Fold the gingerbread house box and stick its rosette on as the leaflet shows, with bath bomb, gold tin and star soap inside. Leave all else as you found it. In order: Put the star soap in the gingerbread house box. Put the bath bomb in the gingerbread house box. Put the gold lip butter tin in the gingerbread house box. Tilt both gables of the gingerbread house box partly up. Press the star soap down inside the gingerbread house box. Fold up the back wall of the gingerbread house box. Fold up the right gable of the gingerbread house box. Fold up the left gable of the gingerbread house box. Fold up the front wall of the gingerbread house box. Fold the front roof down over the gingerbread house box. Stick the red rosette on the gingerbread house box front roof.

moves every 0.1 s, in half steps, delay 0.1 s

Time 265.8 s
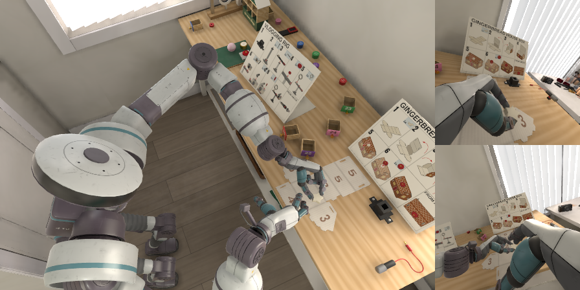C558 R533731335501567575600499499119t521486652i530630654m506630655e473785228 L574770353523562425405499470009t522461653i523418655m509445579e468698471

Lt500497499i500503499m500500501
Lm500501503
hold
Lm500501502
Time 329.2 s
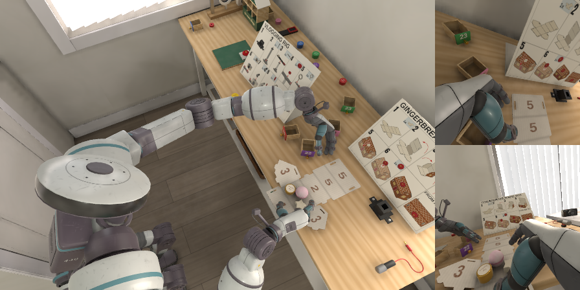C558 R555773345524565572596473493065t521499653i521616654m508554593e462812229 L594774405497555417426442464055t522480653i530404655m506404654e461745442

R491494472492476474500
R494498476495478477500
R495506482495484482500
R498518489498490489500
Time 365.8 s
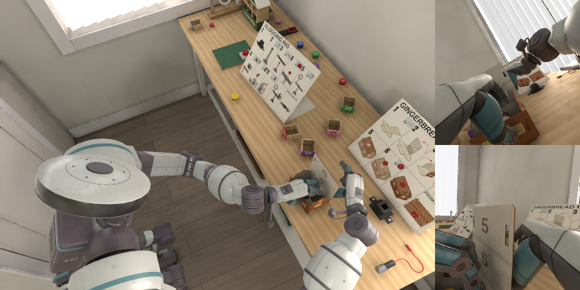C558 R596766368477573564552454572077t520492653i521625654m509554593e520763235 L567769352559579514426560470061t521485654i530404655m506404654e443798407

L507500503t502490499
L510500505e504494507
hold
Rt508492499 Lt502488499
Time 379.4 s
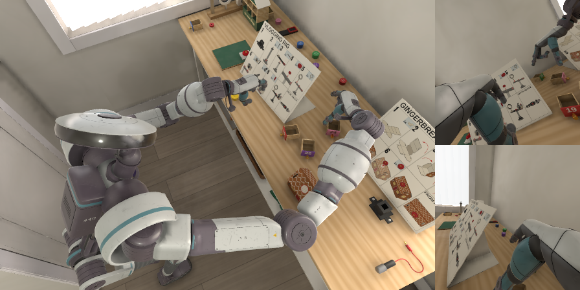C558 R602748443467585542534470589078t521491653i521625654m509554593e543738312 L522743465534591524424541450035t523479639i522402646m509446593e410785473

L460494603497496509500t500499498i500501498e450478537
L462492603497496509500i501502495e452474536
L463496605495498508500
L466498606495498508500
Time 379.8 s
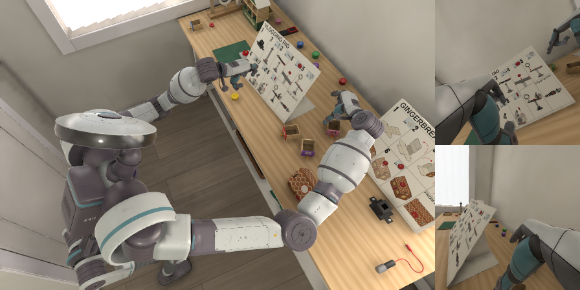C558 R602748443467585542534470589078t521491653i521625654m509554593e543738312 L513741487527594522423535447031t524477636i524406639m509446593e399780481

L470500608494498509500
L476500609494498509500
L480502609495498508500
L485504608495498508500
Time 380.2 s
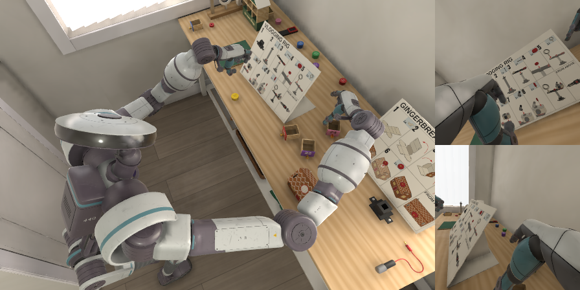C558 R602748443467585542534470589078t521491653i521625654m509554593e543738312 L507741509521596518421527445031t524477636i524406637m509446593e391775487

L488508610495500508500
L494510611495500508500
L501514612495500508500
L509516609495500508500
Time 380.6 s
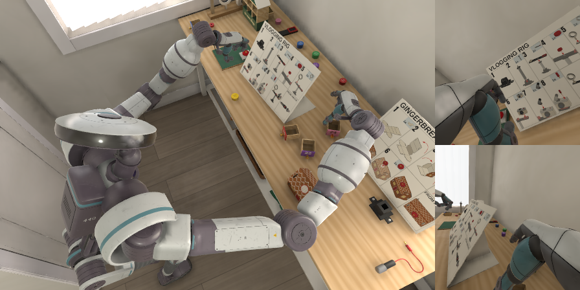C558 R602748443467585542534470589078t521491653i521625654m509554593e543738312 L504743532515598513420520444031t524477636i524406637m509446593e389769492

L517524606495502508500
L523528605494502506500
L531532602494502506500
L537538597494504506500
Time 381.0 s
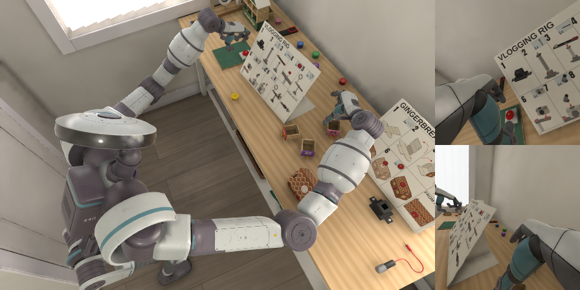C558 R602748443467585542534470589078t521491653i521625654m509554593e543738312 L507748555510599508418512444031t524477636i524406637m509446593e394761495

L545548590493506507500
L547556579490506507500
L538556551490508507500
L525552524492508505500
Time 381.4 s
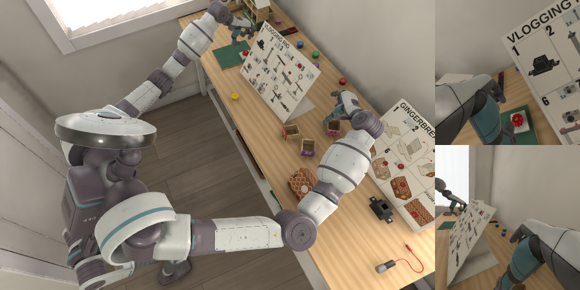C558 R602748443467585542534470589078t521491653i521625654m509554593e543738312 L515758573504600499415503447031t524477636i524406637m509446593e408751496

L513532506497504502500
hold
L500500500502500499500
hold
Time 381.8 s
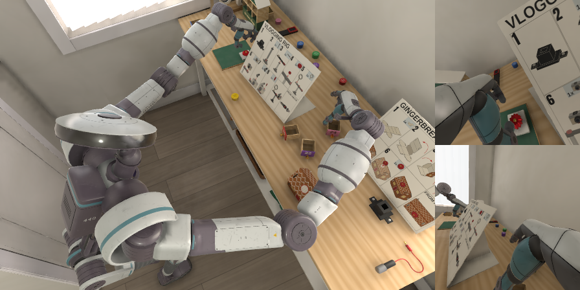C558 R602748443467585542534470589078t521491653i521625654m509554593e543738312 L518764574503600495414500450031t524477636i524406637m509446593e414748495

hold
L499522503
L499544503
L499556503498500501500
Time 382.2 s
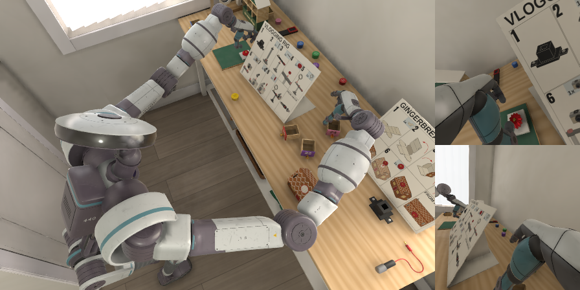C558 R602748443467585542534470589078t521491653i521625654m509554593e543738312 L517766575503600496414500450031t524477636i524406637m509446593e413749495

L501550504
L499544503
L500540500
L500530500
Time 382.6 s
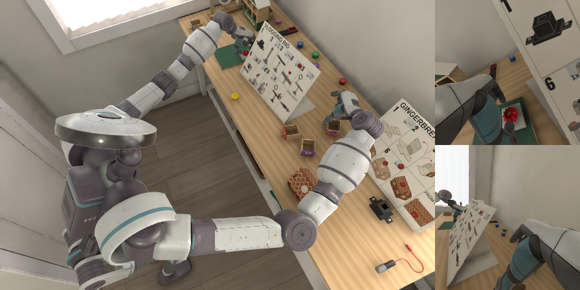C558 R602748443467585542534470589078t521491653i521625654m509554593e543738312 L517777576502600495414499450031t524477636i524406637m509446593e413752494

L500524500
L500520500
L499518498
L500514500t500501501
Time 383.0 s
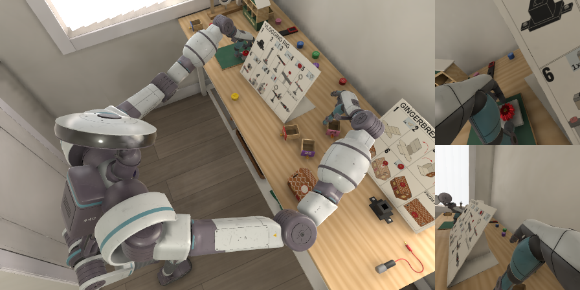C558 R601748443467585542534470589078t521491653i521625654m509554593e543738312 L517781576503600495414500450031t524477635i524406637m509446593e413754493

hold
Li500501500
Lt500502502
Lt500499499i500502498
L502506499t501496499i501505498
L502498499i500501500
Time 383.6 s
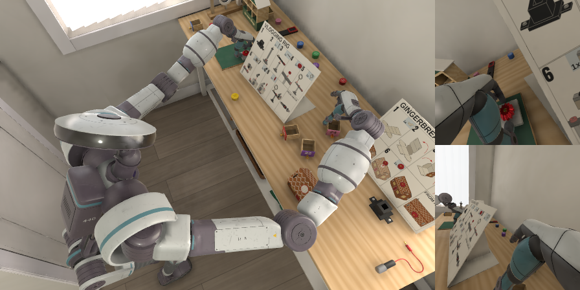C558 R601748442467585542534470589078t521491653i521625654m509554593e543738312 L517781576502600495414499450031t524477635i524406637m509446593e413754493

L500496500t500496499
Lt500501501
Lt500500501i501504499m500500498
L500498500t501495498i502509496m500501496
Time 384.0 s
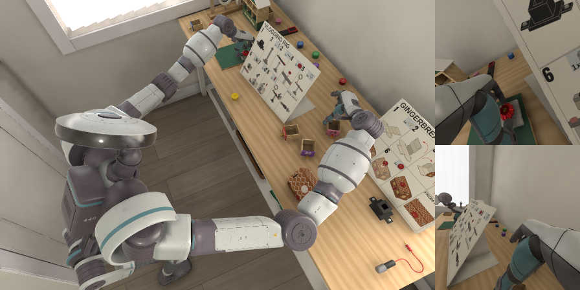C558 R602748443467585542534470589078t521491653i521625654m509554593e543738312 L517781576502600495414499450027t524473633i524407637m509446593e413755493

Lt501491497i502512495
Lt501490496i502510496m500500496
Lt500492498i501507498m500500496
Lm500500496
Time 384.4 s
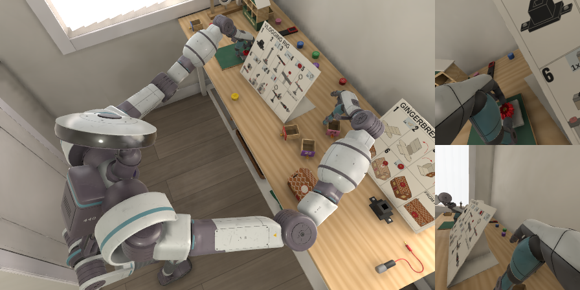C558 R602748443467585542534470589078t521491653i521625654m509554593e543738312 L517780575502600495414500450019t525470632i526415634m509446590e412755493

Lt500493499m500500496
Lt501492498i501508498m500500496
Li501509498m500500496
hold
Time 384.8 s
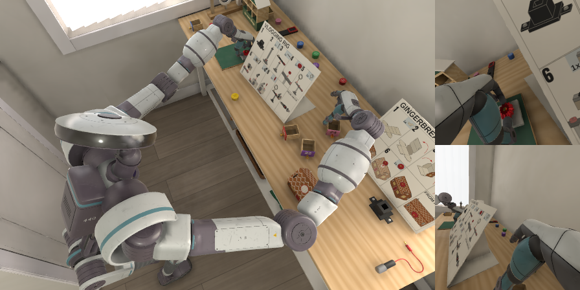C558 R602748443467585542534470589078t521491653i521625654m509554593e543738312 L517780575502600495414500450018t524468633i526414634m509446584e412755493

Lm500499497
hold
L500500500499500503500
L503498501497500509500t500491497m500499499
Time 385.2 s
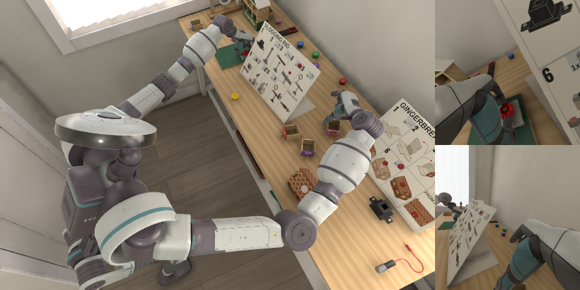C558 R602748443467585542534470589078t521491653i521625654m509554593e543738312 L517780575502600495414500450018t525468633i525415634m509445580e412755493

L504496502491500515500
L506494501489502519500
L504492502488502522500
L504492502489500519500
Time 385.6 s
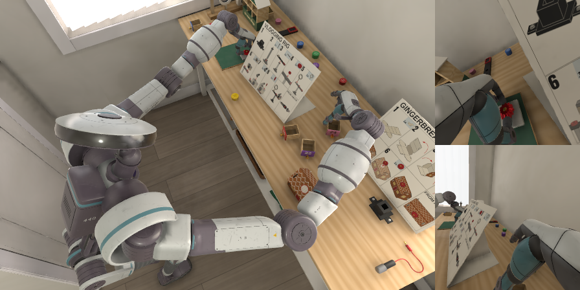C558 R602748443467585542534470589078t521491653i521625654m509554593e543738312 L518780576491599488414486451018t524468633i525415635m509444579e419747493

L504488502492500517500
L501486502
L502482499
L498478501504500495500
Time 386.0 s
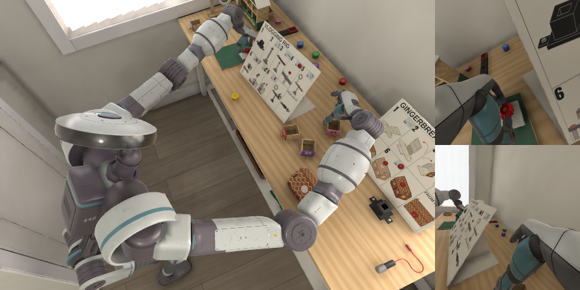C558 R602748443467585542534470589078t521491653i521625654m509554593e543738312 L518777576482597483416476452018t524468633i525415635m509444579e429734493

L498468501507500486500
L494460499510498482500
R499496498 L492450495510498479500
R498482482501504497500 L476432485508502476500
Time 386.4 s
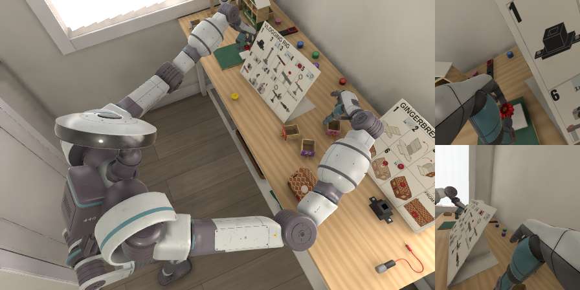C558 R602748443467585542534470589078t521491653i521625654m509554593e543738312 L517770576491599489414487450018t524468633i525415635m509444579e423740494

R496466462502506496500 L458422468505506475500e414552515
R496464446502506496500 L456424440504508476500e413554509
R496474438502504496500 L470434417504508481500
R498486439502504499500 L486452402503508483500
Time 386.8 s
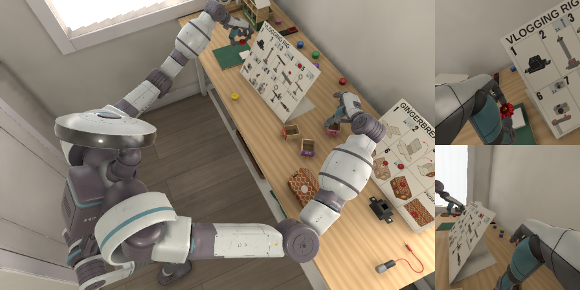C558 R601742435471585544537468587078t521491653i521625654m509554593e544738303 L511755567508600495412505453018t524468633i525415635m509444579e406751497

R499494441 L494464396503506486500
R498494446500502500500 L500472395502506489500
R497494447 L504476392502506492500
R496494450500502500500 L507480390502504492500t502492498
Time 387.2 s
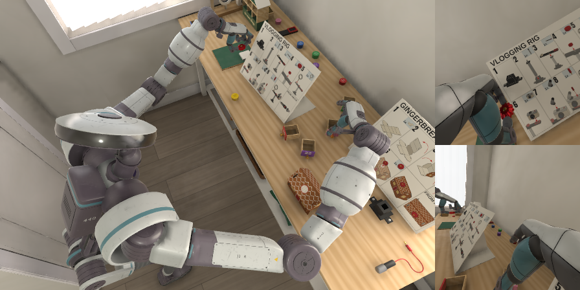C558 R601740422473585545539467586078t521491653i521625654m509554593e543739291 L510747545517599499411515458018t524468633i525415635m509444579e396762494

R499494451e495496453 L511482388502504492500
R498496453 L513486389502504492500
R499496455500502500500 L513488389503504493500
R498498456 L516490389503504493500
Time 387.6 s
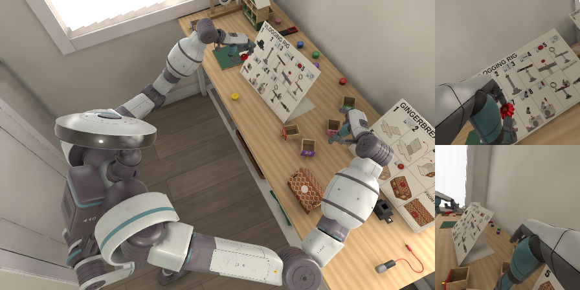C558 R601739413473585545539467586078t521491653i521625654m509554593e542739281 L512744525523597501411521460018t525468633i525415635m509444579e394770490

R498498456 L518492388503504493500
R499496458 L519494390503504493500
R500498460498502501500 L519494390504504495500
R498498461 L519496390504504495500
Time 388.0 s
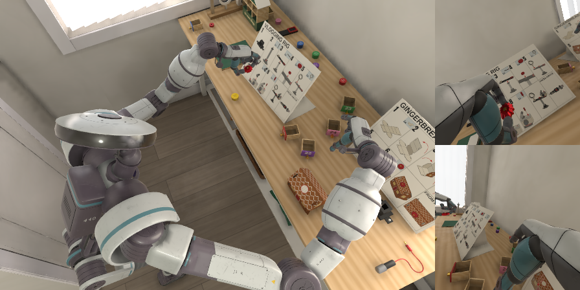C558 R600738403474585546540467585078t521491653i521625654m509554593e540740273 L517742499528596504411528463018t525468633i525415635m509444579e396776485

R497496459 L519496390503504493500
R497496459 L519498390503504493500
R498498461 L522498390504504495500
R499500462501502502500e489494464 L522498390504502495500
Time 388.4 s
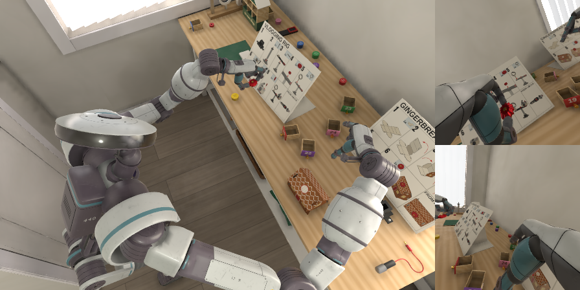C558 R600737395474585546541467585078t521491653i521625654m509554593e538739266 L521741476533594507412533466018t525468633i525415635m509444579e402781480

R499498462 L523500389504502495500
R498496461 L522500390506504494500
R498498461 L522502390506504494500
R498498461498502501500 L523504392506504494500
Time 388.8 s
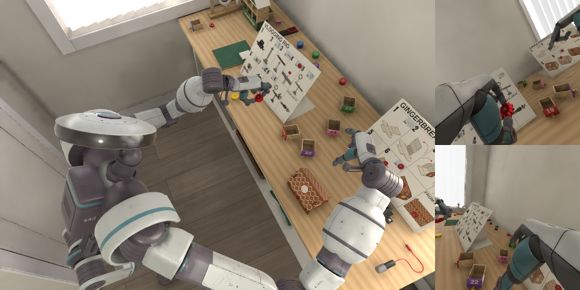C558 R599737386474585546542467584078t521491653i521625654m509554593e536739258 L526741453537592510413538469018t525468633i525415635m509444579e411784473

R496496462 L524504391506504494500
R498496461 L524504391505502492500
R499498462 L524504391503502493500
R499498462 L524506391506504494500
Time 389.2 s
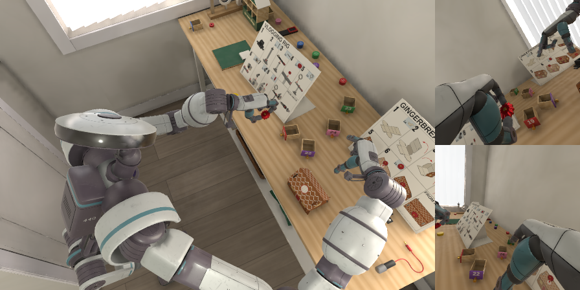C558 R599736378475585546543467584078t521491653i521625654m509554593e533738252 L531742430542590513414544472018t525468633i525415635m509444579e421788463

R498498461 L524506391507504493500
R497498459498502501500 L524508391507502493500e549502454
R497496459 L524508391506502494500e549478480
R498496461 L524508391507502493500e549476480
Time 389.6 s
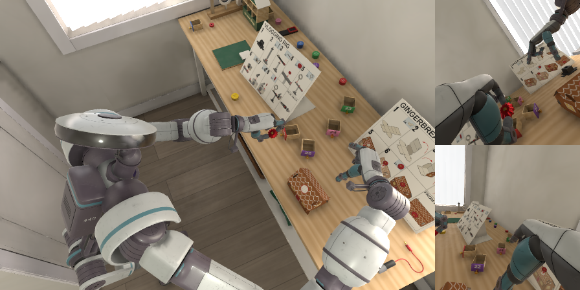C558 R599736370475585546544468584078t521491653i521625654m509554593e530737246 L537743408546587516416549476018t525468633i525415635m509444579e432790452

R500496460501500502500 L525510393506502491500e548490459
R499498458 L526514390506504491500e545504442
R498496453501502502500 L527514392509504492500e543504438
R497494452 L525514393511504491500e541502438
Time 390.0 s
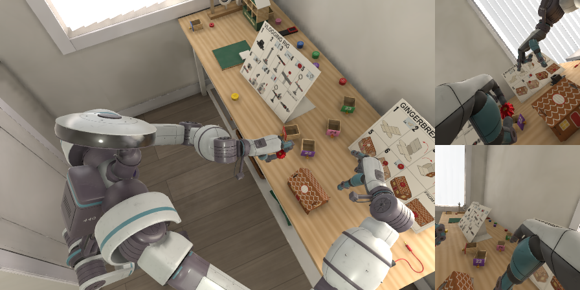C558 R599735361474585546545468584078t521491653i521625654m509554593e527735239 L543745385551583520419555480018t525468633i525415635m509444579e443787444

R498494449498502501500 L525514393510504489500e537500440
R497496445e478478462 L525520393511504488500e533500440
R498492439499502503500e475474459 L524524398513504487500e527498446
R498494439 L519524419513504484500e519498466
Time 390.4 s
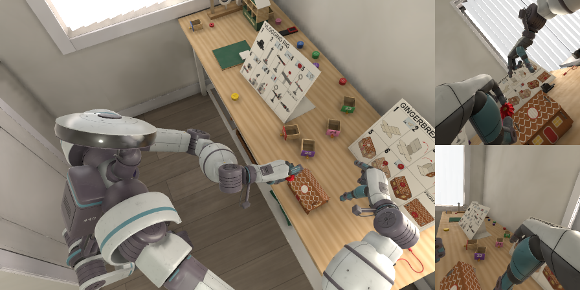C558 R598734350475585546546469583078t521491653i521625654m509554593e523732231 L549749363558577526423562487018t525468633i525415635m509444579e451787431

R497494447499502503500 L512520445512504485500e516486495
R498496471 L505514475508502490500e511486510
R499498491
hold
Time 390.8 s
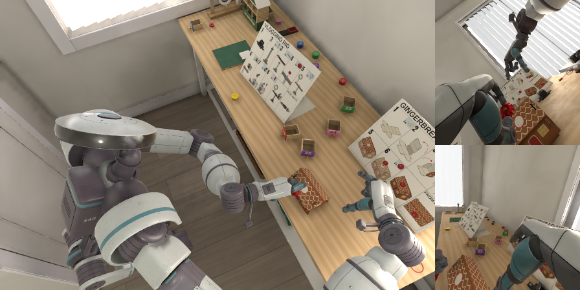C558 R598733341474585547548469582078t521491653i521625654m509554593e518728224 L552752353565570531428569492018t525468633i525415635m509444579e455785428

hold
hold
hold
R501500497 L500500500
hold
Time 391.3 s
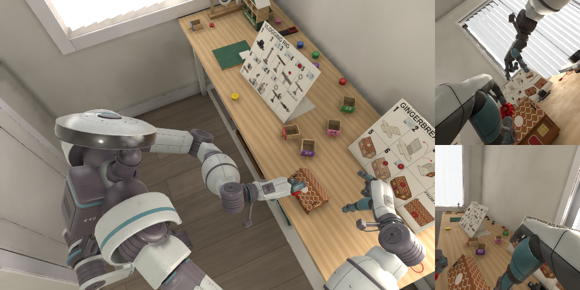C558 R598733341474585546547469583078t521491653i521625654m509554593e518728225 L551752353565570530428569493018t525468633i525415635m509444579e455785428

hold
L499498498
hold
hold
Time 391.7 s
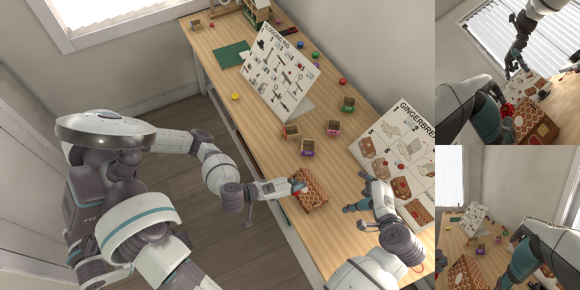C558 R598733340474585546547470583078t521491653i521625654m509554593e518728224 L551752353565570530428569493018t525468633i525415635m509444579e455785428

L512516507
L522530512
L527538516
L526532514t500492498i502510496e490502514
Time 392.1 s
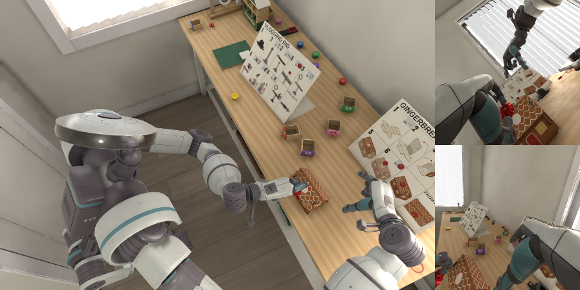C558 R598733340474585546547470583078t521491653i521625654m509554593e518728224 L554755354565570530428569493018t525468633i525415635m509444579e454786429

L523526514e494498513
L521520510
L517518508
L516514506
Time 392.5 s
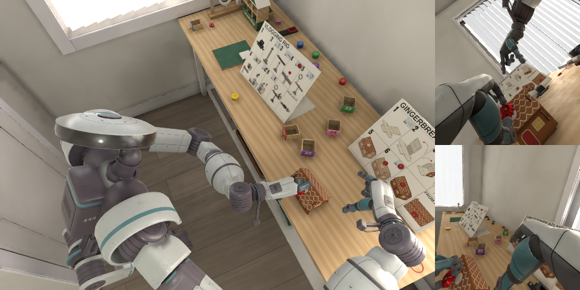C558 R598733340474585546547470583078t521491653i521625654m509554593e518728224 L559761357565570530428569493019t524469633i526415634m509444579e452786431

L510512505
L506512501
L503510501
L503510501
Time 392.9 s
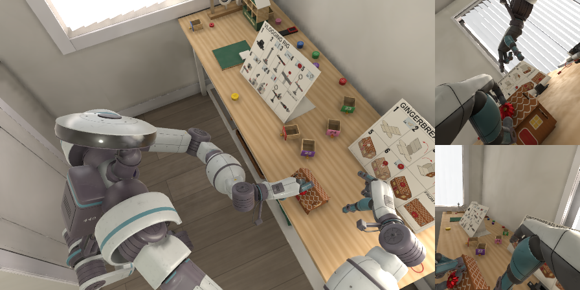C558 R598733340474585546547470583078t521491653i521625654m509554593e518728224 L561763358565570530428569493019t524469633i526415634m509444579e451787431

L501508502
L501506502
hold
hold
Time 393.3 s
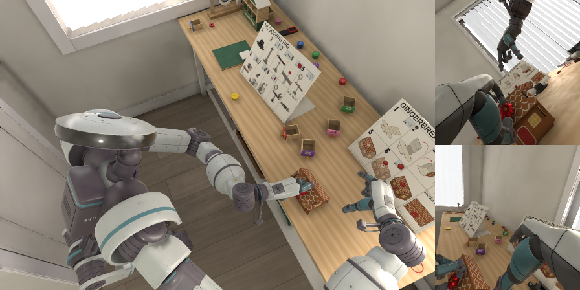C558 R598733340474585546547470583078t521491653i521625654m509554593e518728224 L561765358565570530428570493019t524469633i526415634m509444579e451788431

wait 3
L501504502
L501506502
L501506502
hold
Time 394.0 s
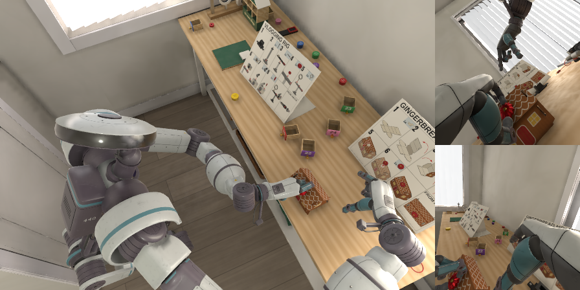C558 R598733340474585546547470583078t521491653i521625654m509554593e518728224 L562766358565570530428570493019t524469633i526415634m509444579e450788431

hold
hold
hold
L502506499i501509497
L503506501
L503506501
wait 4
L500504500t501496499i501505499
L500502500t501500500i500501500
L499500498t500501500i500499500e504494502
L496498498
L494496499t500501500
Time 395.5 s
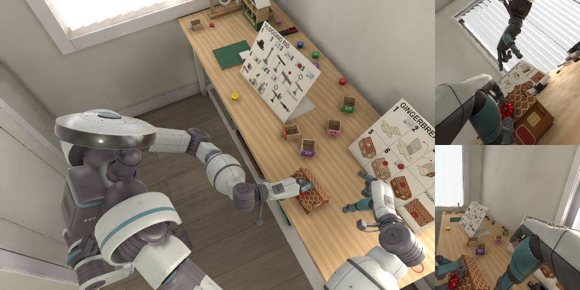C558 R598733340474585546547470583078t521491653i521625654m509554593e518728224 L561766358565570530428569493020t524469633i525413634m509444579e450788431

L493492497t500502500i500499500
L491488497t500506500i500496500m500500501
L488486493t498510504i498491505m500501506
L486484493t496511510i497490510m500502509
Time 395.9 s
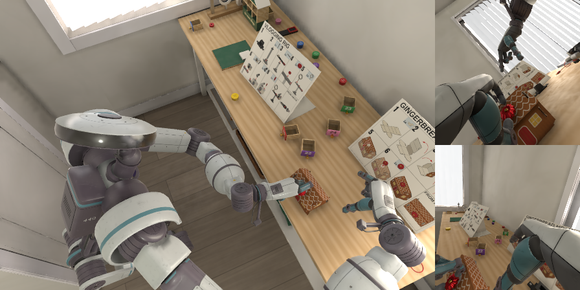C558 R598733340474585546547470583078t521491653i521625654m509554593e518728224 L560764358565570530428569493026t524474633i525411635m509444580e451787431

L482478490t496510515i496489516m500502509
L475466488t499508515i498494514m500500507e513492494
L469452485t502510510i499491509m500499505e518486491
L466444484t502509505i500491504e522484486
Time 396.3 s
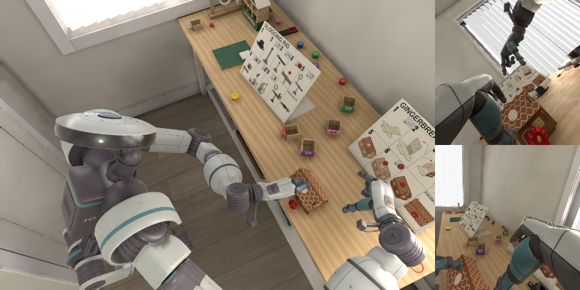C558 R598733340474585546547470583078t521491653i521625654m509554593e518728224 L555758355565570530428570493045t520487651i521397652m509446590e452787430

L466442484t502507501e532466498
L466444484t500504500m500500501e542450509
L466442484e549436513
L465444482t499501500e554422517
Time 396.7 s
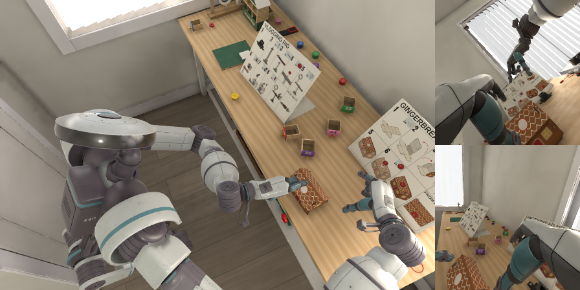C558 R598733340474585546547470583078t521491653i521625654m509554593e518728224 L548746352565570530429570493058t522495653i521389655m509445593e458780430

L467448486e554414520
L479466490e534442511
L493488497499500503500e514478503
L500500500
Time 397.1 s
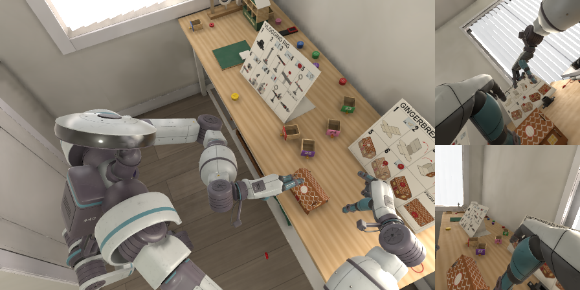C558 R598733340474585546547470583078t521491653i521625654m509554593e518728224 L542738349565569530429570493058t521496653i521389655m509446593e467766434

hold
hold
hold
hold
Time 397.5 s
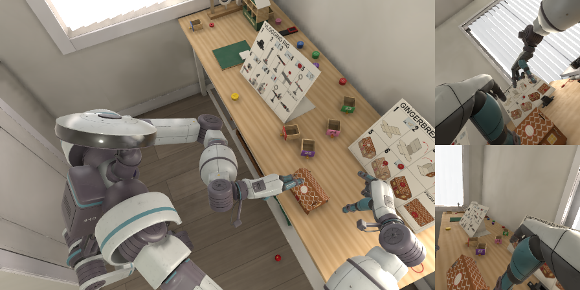C558 R598733340474585546547470583078t521491653i521625654m509554593e518728224 L542737349564570530428569493058t521496653i521389655m509446593e468765434

hold
hold
hold
hold
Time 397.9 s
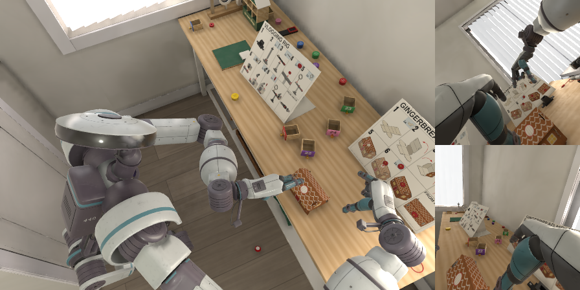C558 R598733340474585546547470583078t521491653i521625654m509554593e518728224 L542738349564570530428569493058t521496653i521389655m509446593e468765434

hold
hold
hold
hold
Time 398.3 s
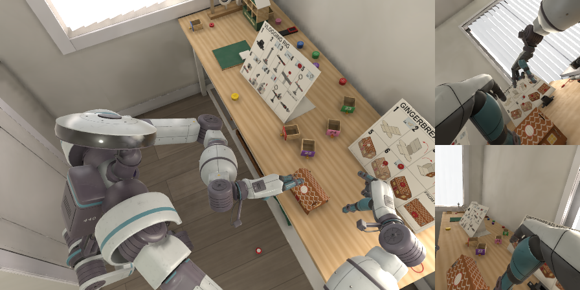C558 R598733340474585546547470583078t521491653i521625654m509554593e518728224 L542738349564570530428569493058t521496653i521389655m509446593e468765434

hold
Rt500499500i500502500
Rt500497499i501503499
Rt500496499i501504499
Rt500496499i500504499
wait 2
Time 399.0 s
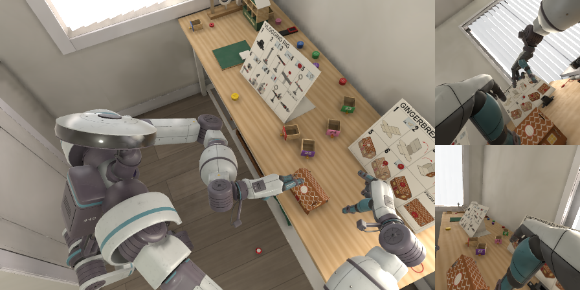C558 R598733340474585546547470583083t521487652i522628653m509554593e518728224 L542738349564570530428569493058t521496653i521389655m509446593e468765434

hold
hold
hold
R476500492497504502500t500505501i500491502 L503496501500502500500e503486508
R449500481495510503500t500508502i500487502 L506492501e507476514
